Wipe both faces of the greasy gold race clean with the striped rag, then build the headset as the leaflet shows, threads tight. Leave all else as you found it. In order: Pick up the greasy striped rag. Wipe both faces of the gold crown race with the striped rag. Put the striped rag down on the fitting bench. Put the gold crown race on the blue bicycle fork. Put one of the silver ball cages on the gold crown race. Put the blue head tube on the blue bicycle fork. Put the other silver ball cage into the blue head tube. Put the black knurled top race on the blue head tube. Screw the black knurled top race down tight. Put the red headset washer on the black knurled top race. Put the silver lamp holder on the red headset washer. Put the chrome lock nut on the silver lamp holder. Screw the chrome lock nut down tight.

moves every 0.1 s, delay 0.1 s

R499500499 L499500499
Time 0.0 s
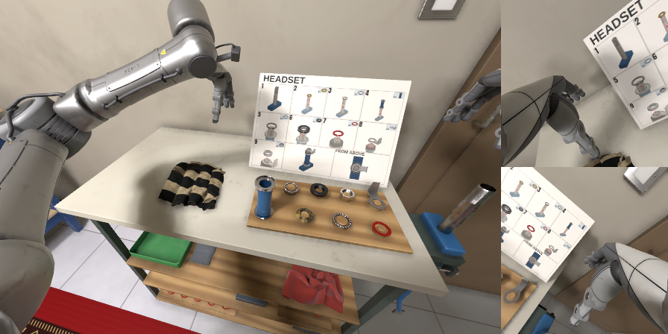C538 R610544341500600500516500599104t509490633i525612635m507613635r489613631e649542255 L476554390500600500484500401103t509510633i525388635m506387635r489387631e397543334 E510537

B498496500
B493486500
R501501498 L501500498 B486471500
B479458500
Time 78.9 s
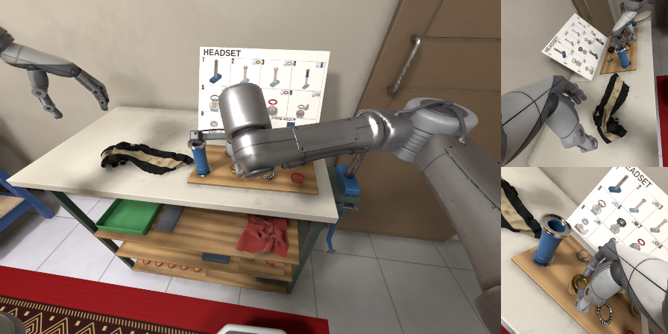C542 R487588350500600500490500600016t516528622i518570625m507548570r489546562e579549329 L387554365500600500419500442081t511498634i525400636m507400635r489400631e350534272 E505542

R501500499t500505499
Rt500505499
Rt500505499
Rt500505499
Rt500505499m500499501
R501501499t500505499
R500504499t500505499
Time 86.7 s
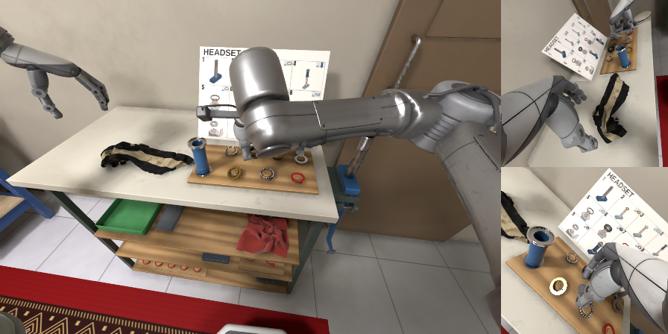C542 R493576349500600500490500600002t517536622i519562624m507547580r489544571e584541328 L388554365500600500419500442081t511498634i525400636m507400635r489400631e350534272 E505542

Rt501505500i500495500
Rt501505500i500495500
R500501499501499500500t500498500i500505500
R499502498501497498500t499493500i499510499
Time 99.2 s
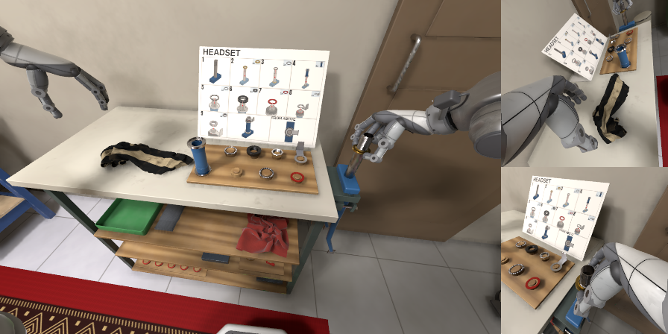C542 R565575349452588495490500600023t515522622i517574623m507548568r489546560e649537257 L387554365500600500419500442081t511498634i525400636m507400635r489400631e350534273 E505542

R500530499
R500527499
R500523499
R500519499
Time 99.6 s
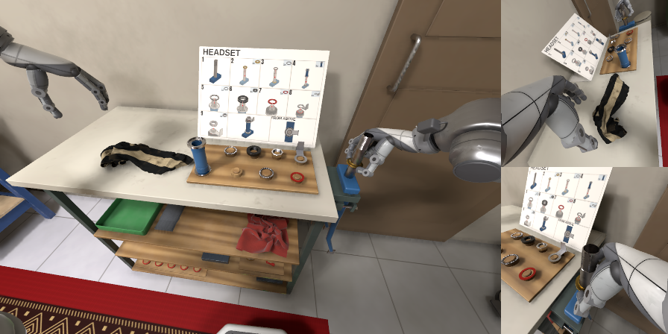C542 R565587349452587495490500599023t515522622i517574623m507548568r489546560e650543257 L387554365500600500419500442081t511498634i525400636m507400635r489400631e350534273 E505542

R500515499
R500511499
R500509499
R500506499
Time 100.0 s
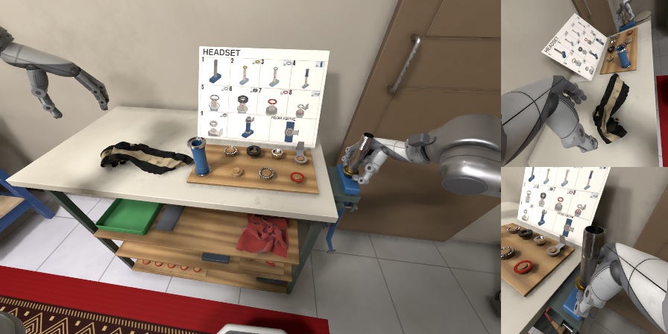C542 R565593349452587495490500599023t515522622i517574623m507548568r489546560e650546258 L387554365500600500419500442081t511498634i525400636m507400635r489400631e350534273 E505542

R500504500
hold
R500501499
hold
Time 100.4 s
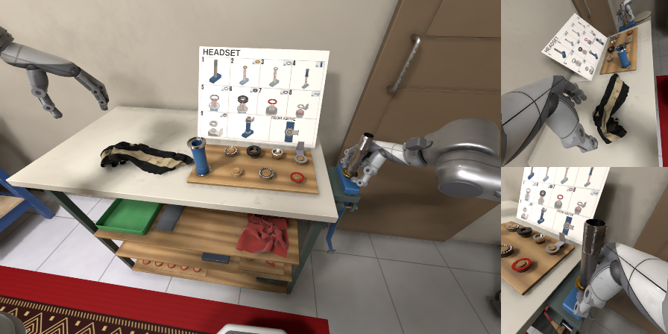C542 R565594349452587495490500599023t515522622i517574623m507548568r489546560e650547258 L387554365500600500419500442081t511498634i525400636m507400635r489400631e350534273 E505542

hold
Rt501505499i501495498
Rt500501500i500499500
Rt500499500i500501500
hold
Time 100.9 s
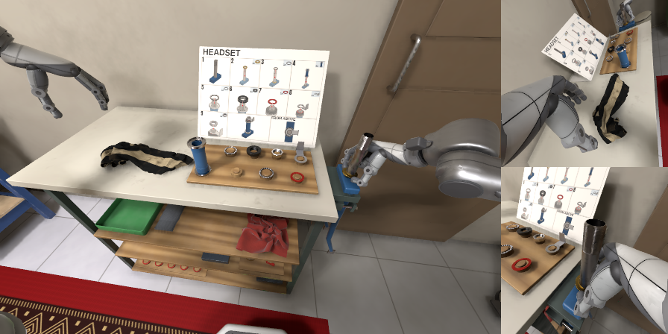C542 R565594349452587495490500600024t515522622i517574623m507548568r489546560e650547258 L387554365500600500419500442081t511498634i525400636m507400635r489400631e350534273 E505542

Rt500499500i500501500
Rt500499500i500501500
Rt499495502i499505500m500500501r500500501
Ri499508501m500499506r500498505
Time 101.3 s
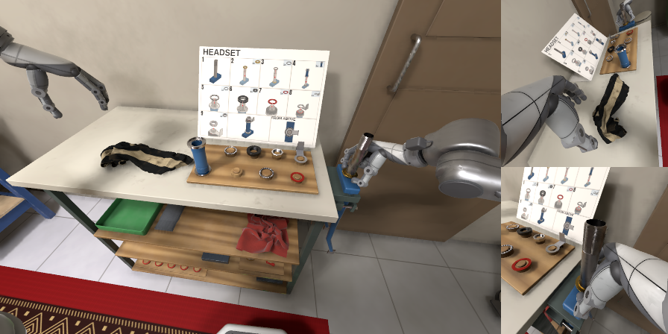C542 R565594349452587495490500600026t515520622i517576623m507548568r489546560e650547258 L387554365500600500419500442081t511498634i525400636m507400635r489400631e350534273 E505542

Rt499496503m500498508r500499506
Rm500498508r500499506
Rt499496502i500501501m500500506r500499506
Rm500500503r500499505
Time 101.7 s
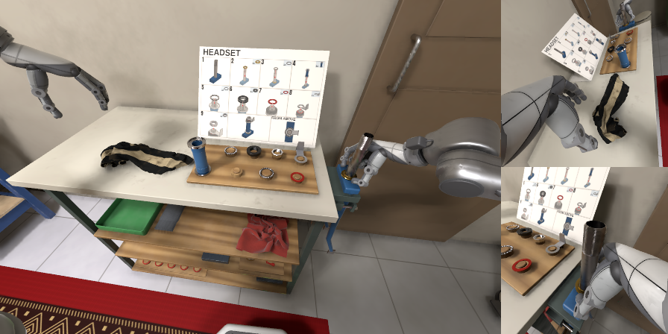C542 R565594349452587495490500600030t514518625i516584624m507546576r489545567e650547258 L387554365500600500419500442081t511498634i525400636m507400635r489400631e350534273 E505542

Rt499495501m500500504
Rt499494501m500501504
R500502499m500501504
R500501498t499494501m500501504
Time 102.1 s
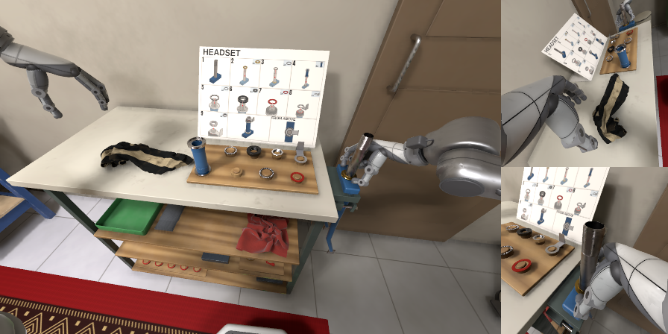C542 R565593349452587495490500600032t514517625i516584625m507547580r489544571e650546258 L387554365500600500419500442081t511498634i525400636m507400635r489400631e350534273 E505542

R501494498
R504483499
R506467500t500501500
R505452499t501504498m500500498
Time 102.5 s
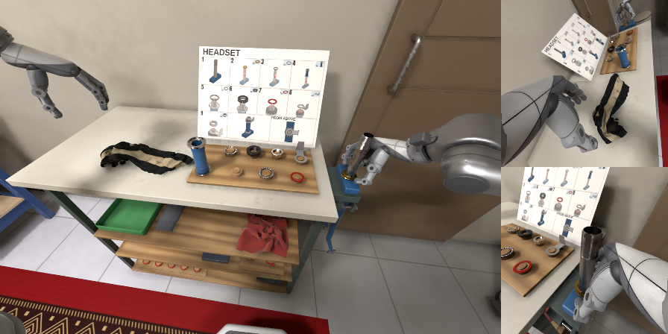C542 R566589349452587495490500600037t513512626i516584625m507547583r489544571e650542257 L387554365500600500419500442081t511498634i525400636m507400635r489400631e350534273 E505542

R503440499t501505498
R501433499m500500498
R492436499500500497500e493478513
R476445498500500492500e490485531
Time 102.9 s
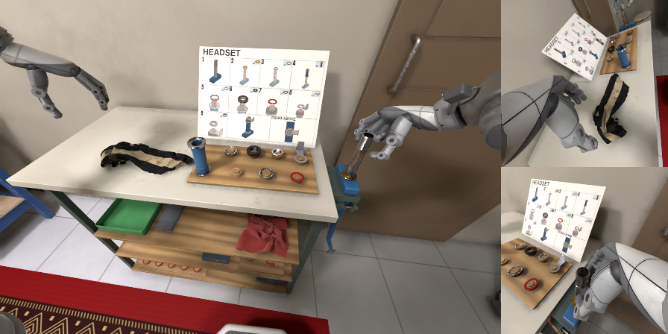C542 R567567349452587496490499600033t514517624i516584625m507547581r489544571e649535256 L387554365500600500419500442081t511498634i525400636m507400635r489400631e350534273 E505542

R457464498501500487500
R440489498501500482500
R432510498502500481500
R431524498502500482500
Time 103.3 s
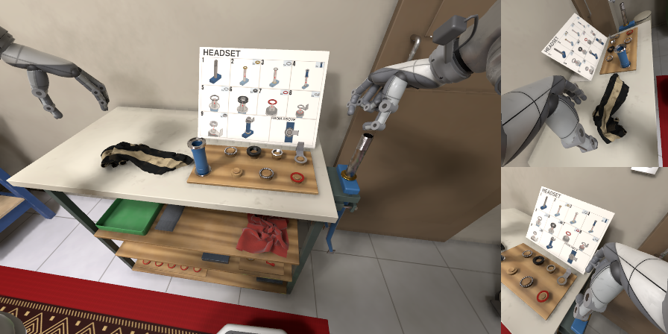C542 R552552349467594497491500600032t514517624i516584625m507547581r489544571e642531275 L387554365499600500419500442081t511498634i525400636m507400635r489400631e350534273 E505542

R435533497502500485500
R439539497501500488500
R444541498501500490500e446508554
R450540498501499492500
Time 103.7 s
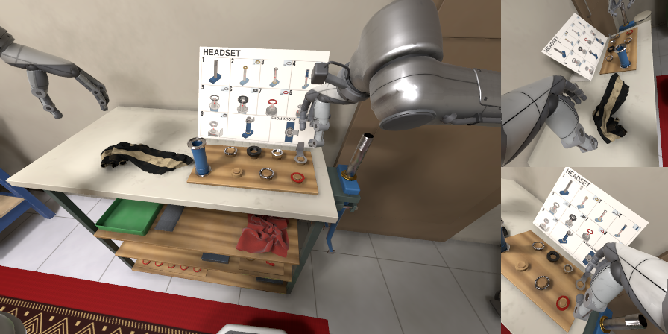C542 R526564348489599499491500600032t514517624i516584625m507547581r489544571e621533305 L387554365499600500419500442081t511498634i525400636m507400635r489400631e350534272 E505542

R459533498501499493500
R470525498501500496500
R482515498501500498500
hold
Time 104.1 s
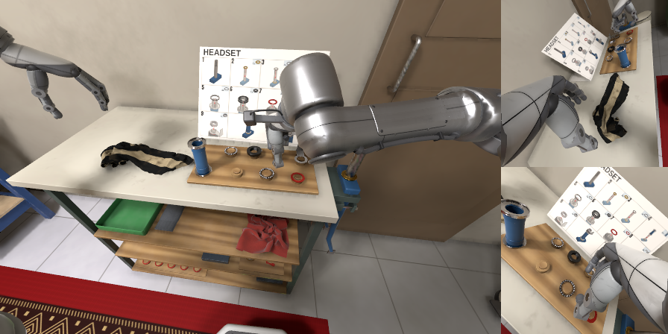C542 R509578347499600500490500600032t514517624i516584625m507547581r489544571e602537319 L387554365500600500419500442081t511498634i525400636m507400635r489400631e350534272 E505542

R499501499
R501500499500500500500
hold
R501505499
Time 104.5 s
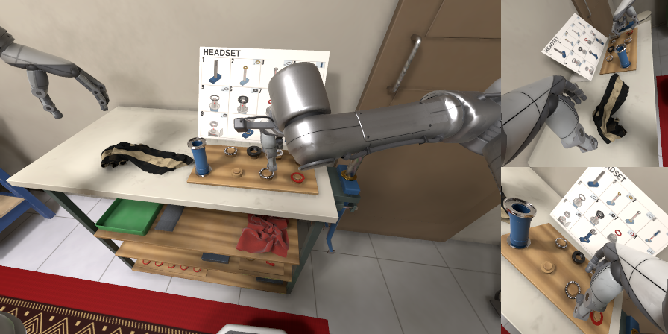C542 R507580347500600500490500600032t514517624i516584625m507547581r489544571e599537321 L387554365500600500419500442081t511498634i525400636m507400635r489400631e350534272 E505542

R501512499
R501520499
R502525499
R502525499
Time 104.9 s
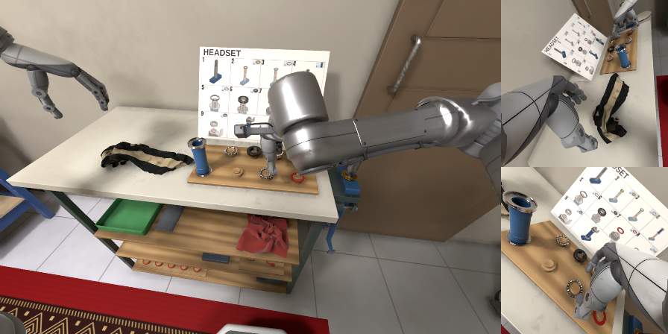C542 R507584347500600500490500600032t514517624i516584625m507547581r489544571e600540321 L387554365500600500419500442081t511498634i525400636m507400635r489400631e350534272 E505542

R501521499
R501514499
hold
R501502499
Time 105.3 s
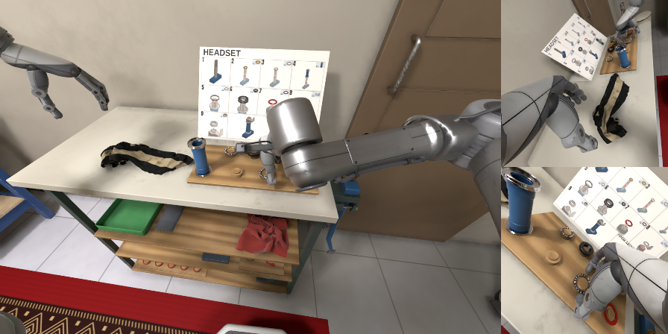C542 R507592347500600500490500600032t514517624i516584625m507547581r489544571e600546322 L387554365500600500419500442081t511498634i525400636m507400635r489400631e350534272 E505542

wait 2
Rt500502498i500497498
Rt501504498i501495498
hold
Rt501503500i501496500
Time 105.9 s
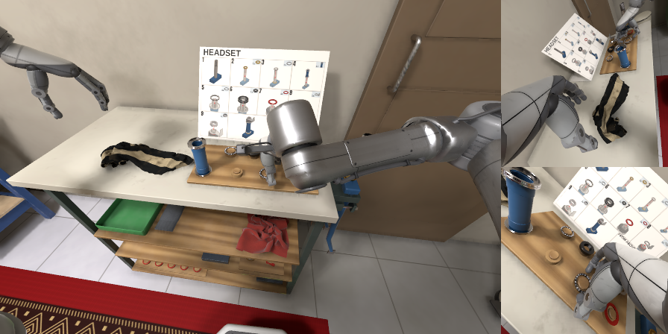C542 R507592347500600500490500600028t515520622i517580623m507547581r489544571e600547322 L387554365500600500419500442081t511498634i525400636m507400635r489400631e350534272 E505542

Rt500502500i500496500
Rt500502500i500496500
Ri500496500
Rt501504500i501496500
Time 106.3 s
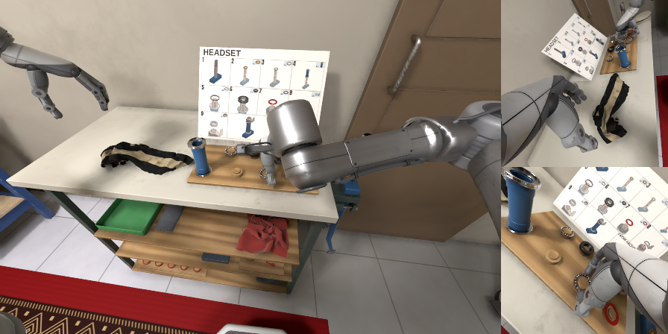C542 R507592347500600500490500600023t515522622i517576623m507547581r489544571e600547322 L387554365500600500419500442081t511498634i525400636m507400635r489400631e350534272 E505542

Rt501504500i501496500
Rt500501500i500499500
Rt500504499i500496498m500500498r500500499
Rt500504499m500500496r500500497
Rt500505499i500495499
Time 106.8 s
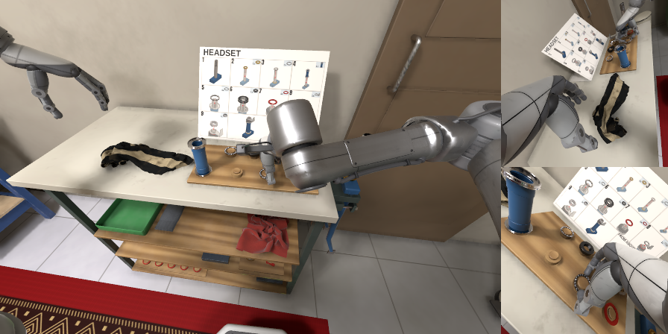C542 R507592347500600500490500600020t515524622i518574623m507547579r489544570e600547322 L387554365500600500419500442081t511498634i525400636m507400635r489400631e350534272 E505542

Rt500505499m500500497r500500497
Rt500505499i501495499m500500497r500501497
Rt500506499i501494498m500500497
hold
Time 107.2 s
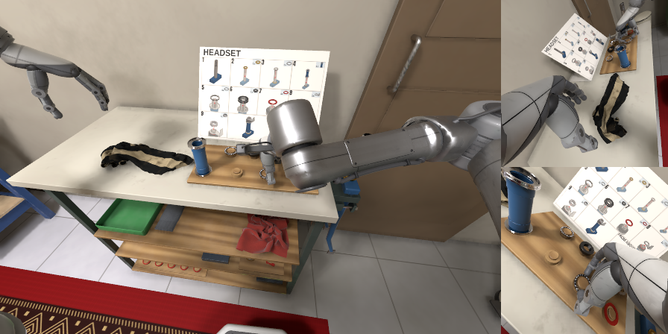C542 R507592347500600500490500600020t515524622i518573623m507547575r489545566e600547322 L387554365500600500419500442081t511498634i525400636m507400635r489400631e350534272 E505542

Rt500508499i501493498m500500497r500500498
Rt500509499i501492498m500500497r500501497
Rt500509498i501491497m500500497
Rt501510498i502490497m500501497r500501498
